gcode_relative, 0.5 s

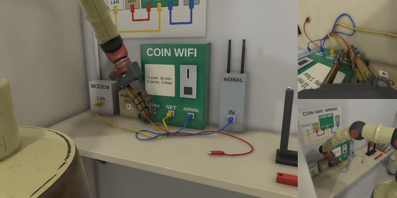R 667 -97 63, -4 -47 -88, 18 86 -47, 22. Camera -227 -362 350, 93 27 -25, 27 -96 -3

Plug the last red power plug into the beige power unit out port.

G91 G1 X-25.5 Y2.9 Z41.9 A3.3 B3.9 C8.2 S21.7
